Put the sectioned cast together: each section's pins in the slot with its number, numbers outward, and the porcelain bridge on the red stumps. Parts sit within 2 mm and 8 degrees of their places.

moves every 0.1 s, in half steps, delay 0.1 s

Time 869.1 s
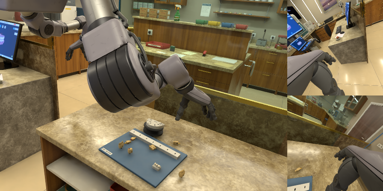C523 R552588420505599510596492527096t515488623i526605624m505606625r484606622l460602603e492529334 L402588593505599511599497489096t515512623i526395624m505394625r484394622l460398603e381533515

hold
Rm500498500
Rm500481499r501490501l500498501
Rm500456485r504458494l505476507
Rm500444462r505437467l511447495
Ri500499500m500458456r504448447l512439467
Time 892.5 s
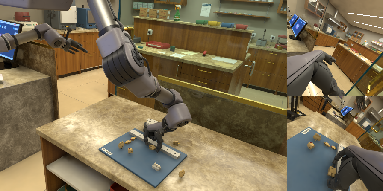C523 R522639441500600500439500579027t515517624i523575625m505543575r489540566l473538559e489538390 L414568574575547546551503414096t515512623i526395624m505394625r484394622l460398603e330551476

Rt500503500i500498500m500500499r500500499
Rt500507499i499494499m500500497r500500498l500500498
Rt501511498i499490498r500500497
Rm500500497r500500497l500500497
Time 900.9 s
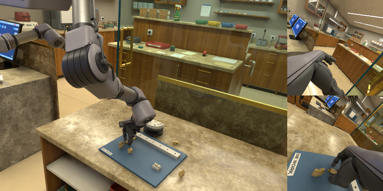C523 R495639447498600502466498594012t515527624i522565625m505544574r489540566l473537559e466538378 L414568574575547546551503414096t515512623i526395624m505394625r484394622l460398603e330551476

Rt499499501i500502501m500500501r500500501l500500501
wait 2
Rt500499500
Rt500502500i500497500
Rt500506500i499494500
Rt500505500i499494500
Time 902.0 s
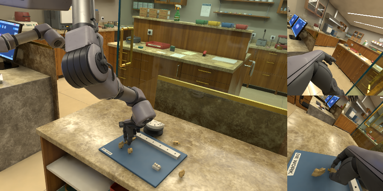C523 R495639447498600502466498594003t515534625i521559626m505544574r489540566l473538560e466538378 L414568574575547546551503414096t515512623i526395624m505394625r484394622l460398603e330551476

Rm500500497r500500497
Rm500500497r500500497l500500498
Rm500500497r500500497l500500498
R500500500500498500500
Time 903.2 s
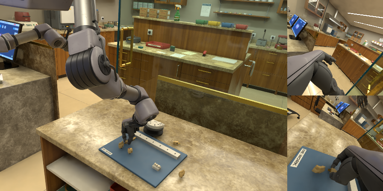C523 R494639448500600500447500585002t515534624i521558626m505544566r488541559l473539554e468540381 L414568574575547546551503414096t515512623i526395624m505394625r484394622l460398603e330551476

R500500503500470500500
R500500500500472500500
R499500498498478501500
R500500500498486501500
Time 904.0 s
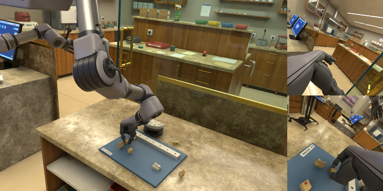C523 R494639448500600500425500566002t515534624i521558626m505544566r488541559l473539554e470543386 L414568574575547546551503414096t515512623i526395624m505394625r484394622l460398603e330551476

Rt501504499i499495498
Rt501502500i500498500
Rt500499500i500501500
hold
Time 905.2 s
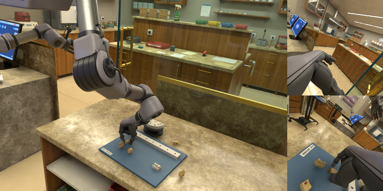C523 R494639448500600500425500566012t514528625i522566626m505543571r489540564l473538557e470543386 L414568574575547546551503414096t515512623i526395624m505394625r484394622l460398603e330551476

Rm500500502
Rl500500501
R500498500
R500492500
R500484500
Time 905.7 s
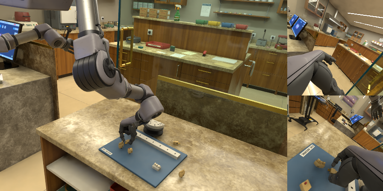C523 R494638448500600500425500566012t515528625i522565626m505543574r489540566l473538559e470543386 L414568574575547546551503414096t515512623i526395624m505394625r484394622l460398603e330551476

R500474500
R500470500
R500472500
R500480500
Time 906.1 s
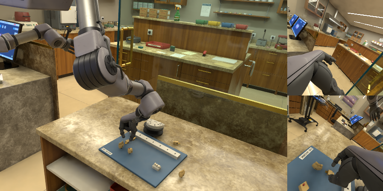C523 R494633448500600500425500566012t515528625i522565626m505543574r489540566l473538559e472541383 L414568574575547546551503414096t515512623i526395624m505394625r484394622l460398603e330551476

hold
R500496500
hold
hold
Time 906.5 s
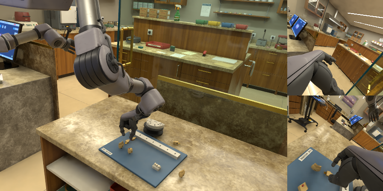C523 R494631448500600500425500566012t515528625i522565626m505543574r489540566l473538559e473539381 L414568574575547546551503414096t515512623i526395624m505394625r484394622l460398603e330551476

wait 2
Rt500499500i500502500
Rt499491502i501511502
Rt499477502i502525502
Rt500467500i503533499
Rt501469497i503528497
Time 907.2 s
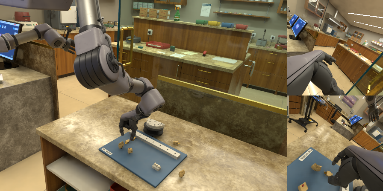C523 R494631448500600500425500566026t514519626i523577628m505543574r489540566l473538559e473539381 L414568574575547546551503414096t515512623i526395624m505394625r484394622l460398603e330551476

hold
hold
hold
hold
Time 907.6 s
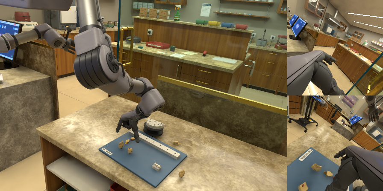C523 R494631448500600500425500566069t515489623i526603625m505543574r489540566l473538559e473539381 L414568574575547546551503414096t515512623i526395624m505394625r484394622l460398603e330551476

hold
Rt500503501i500499500
R501500502497504500500t500508501i500496500
R501500502496508498500t500511501i500493500
R501500504492516496500t500512500i500493499
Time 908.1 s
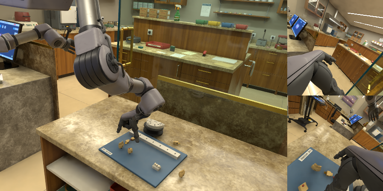C523 R494631448500600499426501567062t515493624i525598627m505543574r489540566l473538559e473539381 L414568574575547546551503414096t515512623i526395624m505394625r484394622l460398603e330551476

R502500503490522493500t500511496i500494499
R502500506487528493500t500511491i500494497
R502500506487530493500t500511487i500492493
R503498508487532493500t500510487i500490489
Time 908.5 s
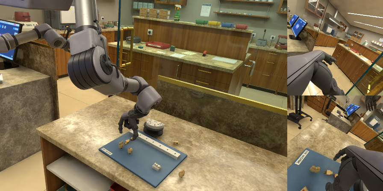C523 R495631448503599490438509578043t516509619i524589625m505543574r489540566l473538559e469540381 L414568574575547546551503414096t515512623i526395624m505394625r484394622l460398603e330551476

R504498505485534491500t500510492i500490486
R504498505485534491500t500510496i500491490
R502498503487534490500t500508499i499491495
R504498505487534490500i499490499
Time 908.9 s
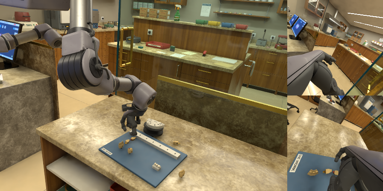C523 R496631449505598479460521589024t516521608i524576610m505543574r489540566l473538559e462542382 L414568574575547546551503414096t515512623i526395624m505394625r484394622l460398603e330551476

R505498504487534490500i500495500
R505498504487534490500i500495500
R504498502487534490500i500496500
R504498502487534490500t500501500
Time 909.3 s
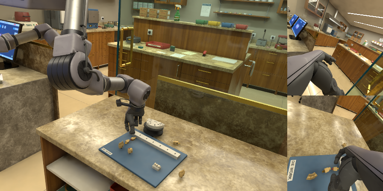C523 R497630449505595469484531594016t516525608i523568610m505543574r489540566l473538559e455544384 L415568574575547546551503414096t515512623i526395624m505394625r484394622l460398603e330551476

R505498504487534490500t500502500
R504498502487534490500t500499500
R503498500487532490500t500502499i500497499m500500498r500500498l500500499
R504498502489532489500t500502500i500501500m500500501r500500501l500500501
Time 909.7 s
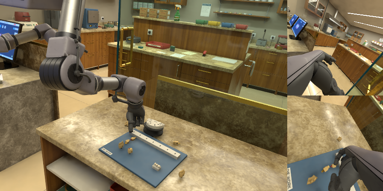C523 R497630449502591460510540591014t516525608i523565610m505543574r489540566l473538559e448547389 L414568574575547546551503414096t515512623i526395624m505394625r484394622l460398603e330551476

R504498502489532489500t500502500i500499500m500500501r500501500l500501500
R502500503489530489500i500501500r500500501l500500501
R503500500490530490500
R503500500490530490500i500501500
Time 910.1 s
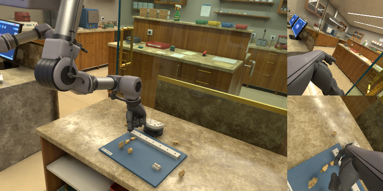C523 R498629449499588452533546583011t516527608i522564609m505543574r489540566l473538560e442549395 L414568574575547546551503414096t515512623i526395624m505394625r484394622l460398603e330551476

R504500502489530489500
R502500503490532487500
R503500500490532487500
R503502500490530487500
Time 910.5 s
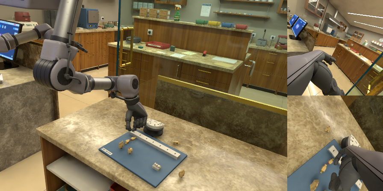C523 R498629449494585447554547569012t516528608i523565609m505543574r489540566l473538560e438551401 L414567574575547546551503414096t515512623i526395624m505394625r484394622l460398603e330551476

R504502502489530489500
R501502502490530487500
R503502500489530486500
R500504500489530486500
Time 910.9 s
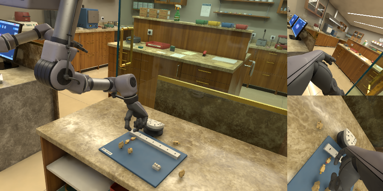C523 R499629449489581443572546552012t516528608i523565609m505543574r489540566l473538560e436553407 L415568574575547546551503414096t515512623i526395624m505394625r484394622l460398603e330551476

R501504502489532486500
R501504502489530486500
R501504502491530485500
R498504501491530485500
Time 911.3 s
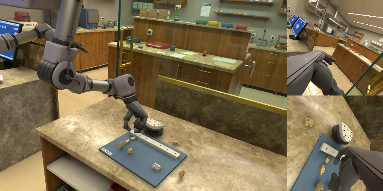C523 R499630449484578439585542531012t516528608i523565609m505543574r489540566l473538560e435555413 L414568574575547546551503414096t515512623i526395624m505394625r484394622l460398603e330551476

R498504501491530485500
R498504501489530483500
R498504501489530483500
R497504502489530483500
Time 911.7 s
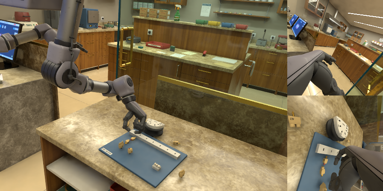C523 R499631450480576438594532509012t516528608i523565609m505543574r489540566l473538560e435556420 L414568574575547546551503414096t515512623i526395624m505394625r484394622l460398603e330551476

R497504502489530483500
R497504502489528483500
R497504502489528483500
R496504501491528482500
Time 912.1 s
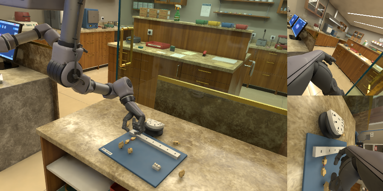C523 R498631450476574437597520486012t516528608i523565609m505543574r489540566l473538560e437557426 L414568574575547546551503414096t515512623i526395624m505394625r484394622l460398603e330551476

R496504501490528480500
R494504502490530480500
R492504503488528481500
R492504503490528480500
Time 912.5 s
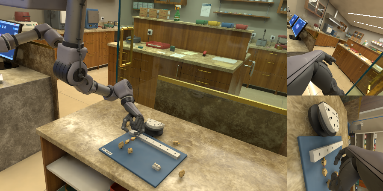C523 R496632450473573437594505465012t516528608i523565609m505543574r489540566l473538560e440558432 L414568574575547546551503414096t515512623i526395624m505394625r484394622l460398603e330551476

R491504505490528480500
R491502505490526480500
R491502505491524482500
R494502502493518488500
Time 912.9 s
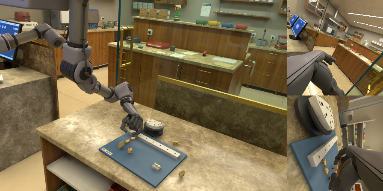C523 R495633451471572437585489448012t516528608i523565609m505543574r489540566l473538560e443558439 L414568574575547546551503414096t515512623i526395624m505394625r484394622l460398603e330551476

R496500501495510494500
R500500500498506497500
R499500498499502498500
R500500500
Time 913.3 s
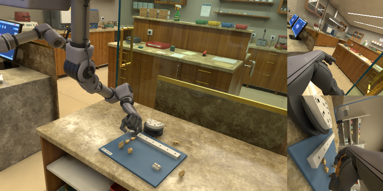C523 R494633451470572437580483442012t516528608i523565609m505543574r489540566l473538560e445558443 L414568574575547546551503414096t515512623i526395624m505394625r484394622l460398603e330551476

hold
hold
hold
R502506496
R501514492
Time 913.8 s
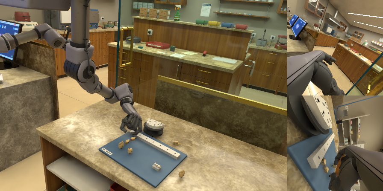C523 R494633451470572437580483443012t516528608i523565609m505543574r489540566l473538560e445558443 L414568574575547546551503414096t515512623i526395624m505394625r484394622l460398603e330551476

R501524484
R500530480501500502500
R498532481
R496526485
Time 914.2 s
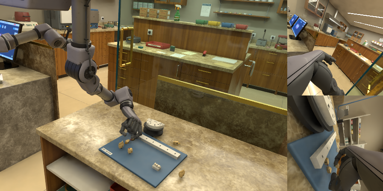C523 R494637449470572437580484443012t516528608i523565609m505543574r489540566l473538560e446559442 L414568574575547546551503414096t515512623i526395624m505394625r484394622l460398603e330551476

R497520492
R498512494
hold
hold
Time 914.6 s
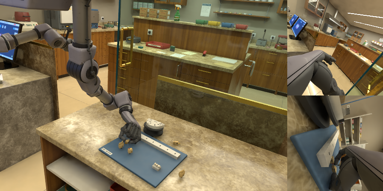C523 R493642447470572437580484443012t515528608i523565609m505543574r489540566l473538560e448559443 L414567574575547546551503414096t515512623i526395624m505394625r484394622l460398603e330551476

hold
Rt501503500i500497500
Rt501505500i500495500
hold
R499502498i499496501
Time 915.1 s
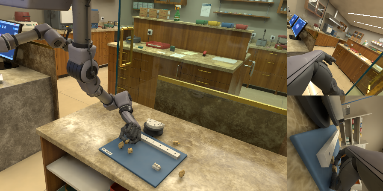C523 R493642446470572437580484443007t515531608i522562609m505543574r489540566l473538560e448559443 L415568574575547546551503414096t515512623i526395624m505394625r484394622l460398603e330551476

Ri500496501
Rt500502500i500496500
Rt500502501
Rt500499500i500499499
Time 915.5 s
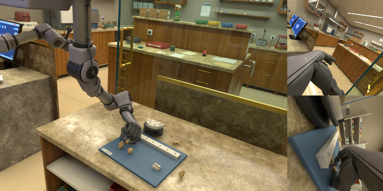C523 R494642446470572437580484443003t516533608i522559610m505543574r489540566l473538560e448559443 L415568574575547546551503414096t515512623i526395624m505394625r484394622l460398603e330551476

Rt501502498i500496498m500500498r500500499l500500498
Rt501505497i500494497m500500497r500500497
Rt501507497i500494497m500500497l500500497
Ri500494498m500500497r500500497
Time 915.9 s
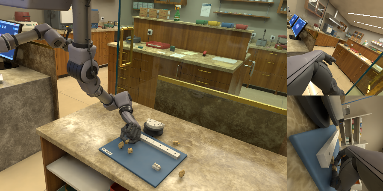C523 R493642446470572437580484443002t516533607i522558609m505544572r489540564l473538558e448559443 L415568574575547546551503414096t515512623i526395624m505394625r484394622l460398603e330551476

Rm500500497r500500497l500500498
Rm500500497l500500498
R497500500t501507498i500493497m500500497r500500497l500500498
R497496500m500500497r500501497l500500498
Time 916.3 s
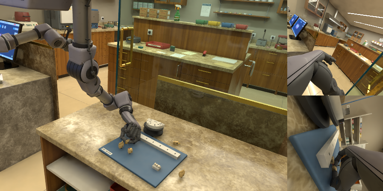C523 R493642446470572437580484443002t516533607i522558609m505544569r489540561l473538556e448559443 L415568574575547546551503414096t515512623i526395624m505394625r484394622l460398603e330551476

R497488500
R500478500t501505498i500495498m500500497r500501497l500501498
R500476500t501503499i500497499r500501498
R500480500m500501499r500501499
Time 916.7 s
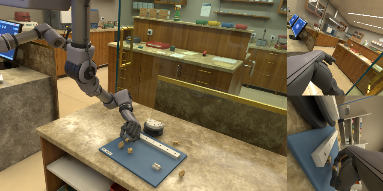C523 R493639446470572437580484443002t516534608i522558610m505544565r488541557l473538553e446559441 L414568574575547546551503414096t515512623i526395624m505394625r484394622l460398603e330551476

R499488498r500501501l500501499
R500494500l500501500
hold
hold
R501498502503502498500
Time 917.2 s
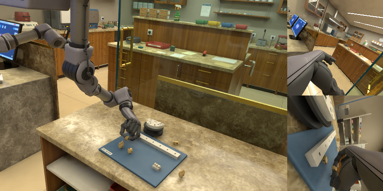C523 R493636446470572437580484443003t516534608i522558610m505545565r488542558l472539553e445559439 L414568574575547546551503414096t515512623i526395624m505394625r484394622l460398603e330551476

R504496502506502495500
R506492505513502490500
R509488505517502487500
R512486509522504483500
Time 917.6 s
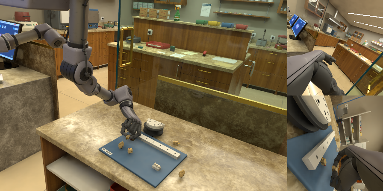C523 R494635447472577442579484441003t516534608i522558610m505545565r488542558l472539553e444559438 L415568574575547546551503414096t515512623i526395624m505394625r484394622l460398603e330551476

R515484509527506479500
R516484511529506478500
R516484511529506478500
R515486513527504479500
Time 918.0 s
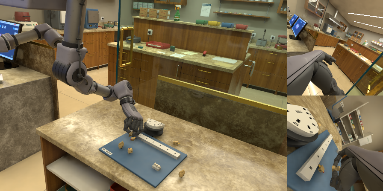C523 R497633450483589459574484435003t516534608i522558610m505545565r488542558l472539553e439558431 L414568574575547546551503414096t515512623i526395624m505394625r484394622l460398603e330551476

R515486513527504479500
R515488513527506479500
R518488514529506478500
R517488515527504479500
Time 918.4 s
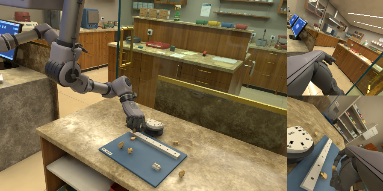C523 R501630453495597477569487429003t516534608i522558610m505545565r488542558l472539553e435557426 L414568574575547546551503414096t515512623i526395624m505394625r484394622l460398603e330551476

R517488515527504479500
R515490516527504482500
R516490518527504482500
R516488518527504482500
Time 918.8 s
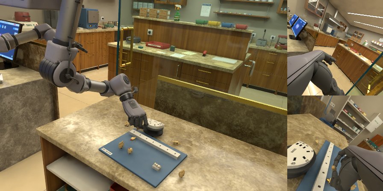C523 R505628457509600496565491425003t516534608i522558610m505545565r488542558l472539553e432556422 L414568574575547546551503414096t515512623i526395624m505394625r484394622l460398603e330551476

R515490519527504482500
R516490521527502482500
R516490521527502482500
R517490519529504482500
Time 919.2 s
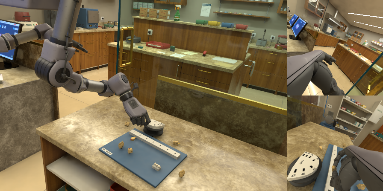C523 R509626462522596514563497422003t516534608i522558610m505545565r488542558l472539553e430555418 L414568574575547546551503414096t515512623i526395624m505394625r484394622l460398603e330551476

R521490521529504482500
R524490522531504481500
R524490522531504481500
R521490521531502484500
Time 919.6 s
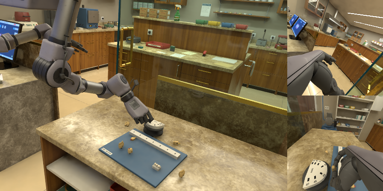C523 R514623467535588533561506421003t516534608i522558610m505545565r488542558l472539553e430554415 L414568574575547546551503414096t515512623i526395624m505394625r484394622l460398603e330551476

R520492520527502486500
R515494513521502491500
R510496507512500493500
R505498504
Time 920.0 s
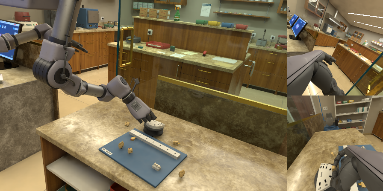C523 R518621471542578546560513421003t516534608i522558610m505545565r488542558l472539553e432554413 L414568574575547546551503414096t515512623i526395624m505394625r484394622l460398603e330551476

R501500502502500499500
hold
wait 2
R511502504500502500500
R523506510500504500500
